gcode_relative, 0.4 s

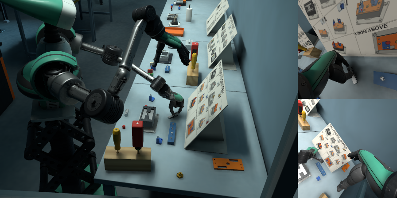R 450 -297 421, 0 0 -100, 100 1 0, 96, tips 15 -12 123, 21 106 124, 4 106 125, -13 107 122, -28 104 102. L 572 -106 24, 0 -1 -100, -98 -21 0, 8, tips 15 -31 124, 15 -65 126, 7 -44 69, -10 -40 61, -20 -38 54. Base. Camera 111 -1187 883, 23 80 -55, 96 -28 0

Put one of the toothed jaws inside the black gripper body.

T2 G91 G1 X-5.6 Y-0.3 Z34.4 A0.0 B0.1 C2.5 S0.0
